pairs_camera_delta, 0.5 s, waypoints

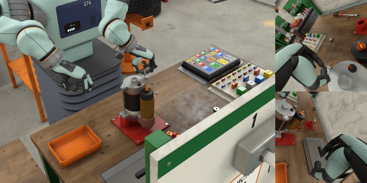R -167 4 911, 4 80 60, 98 9 -18, 8, tips 15 25 91, 15 54 92, 6 36 62. L 27 -62 1093, 3 80 60, -97 16 -16, 1, tips 15 -29 91, 15 -47 92, 5 -37 58. Base. Camera 795, -3 -80 -60

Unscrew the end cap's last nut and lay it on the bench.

R: position x=+0 y=+0 z=+0 grip=+1 thumb thumb_x=+0 thumb_y=+0 thumb_z=+0 index index_x=+0 index_y=+0 index_z=+0 middle middle_x=+0 middle_y=+0 middle_z=+0 | L: position x=+0 y=-9 z=-6 rotation rx=+0.0 ry=+0.0 rz=-0.1 thumb thumb_x=+1 thumb_y=-7 thumb_z=-4 index index_x=+1 index_y=+6 index_z=-4 middle middle_x=+0 middle_y=+0 middle_z=-3 | base forward=+0 left=+0 turn_left=+0.0
